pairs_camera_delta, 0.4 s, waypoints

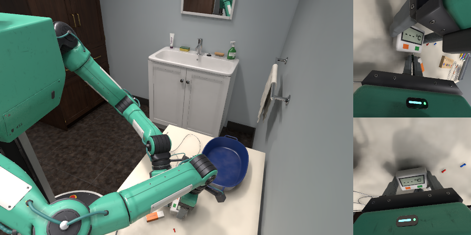R 23 314 753, -26 76 60, -27 54 -80, 75. L -39 305 753, 12 99 -7, -20 -4 -98, 5. Base. Camera 704, 5 -82 -57

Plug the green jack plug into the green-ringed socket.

R: position x=-2 y=-1 z=+1 rotation rx=+0.1 ry=+0.0 rz=+0.4 grip=-13 | L: position x=+11 y=+2 z=-2 rotation rx=-0.1 ry=-0.1 rz=-0.6 grip=-5 | base forward=+0 left=+0 turn_left=+0.0
